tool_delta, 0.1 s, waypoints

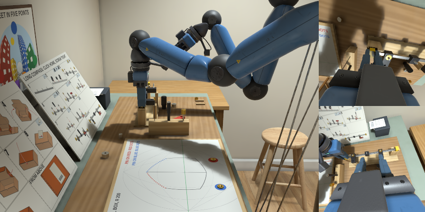R 32 236 1309, -76 65 2, 3 0 100, 40. L -67 371 1138, 1 100 0, 3 0 100, 15. Base. Camera 475, 0 32 95, 100 1 0

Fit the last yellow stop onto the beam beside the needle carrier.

R500500500500500500500 L500500500500501500513 B500500500
